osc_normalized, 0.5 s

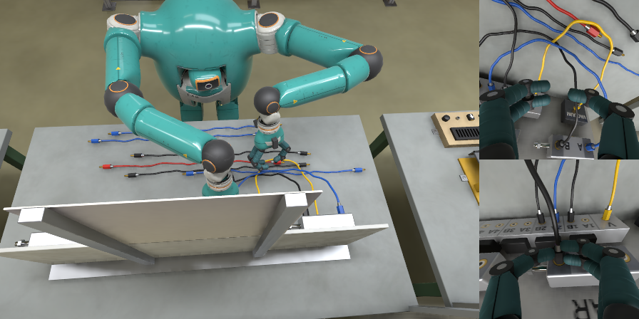R 635 48 186, 31 1 -95, 0 100 1, 8, tips 0 -14 130, 12 9 130, -12 13 131. L 471 204 151, 33 11 -94, -33 94 0, 24, tips 0 21 129, 12 -20 130, -12 -20 130. Base. Camera 825 58 931, -43 6 -90, 7 100 3

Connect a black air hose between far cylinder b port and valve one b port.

[-0.076, 0.000, -0.004, 0.000, 0.000, 0.000, 1.00, 0.000, 0.000, 0.000, 0.000, 0.000, 0.000, 0.000, 0.000, 0.000, 0.000, 0.000, 0.000, 0.000, 0.000, 0.000, 0.63, 0.000, 0.000, 0.000, 0.000, 0.000, 0.000, 0.000, 0.000, 0.000, 0.003, 0.000, 0.000]
